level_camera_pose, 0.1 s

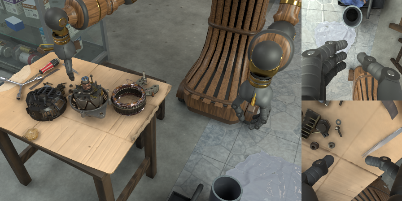R -328 697 935, 0 100 8, -24 -7 97, 54, tips 0 -41 141, 23 100 132, 0 30 132, -23 103 129. L 288 665 631, 0 100 0, -88 0 48, 18, tips 0 19 145, 23 -17 146, 0 -17 146, -23 -17 146. Camera 1242, -1 68 74, 100 2 0
R418674484500600508476493597054t500500500i500500500m500500500r500500500 L572666408500600500412500548018t500500500i500500500m500500500r500500500

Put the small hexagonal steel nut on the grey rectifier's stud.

R418674482500600507466493594035t500511489i500503497m500491499 Lt500501500
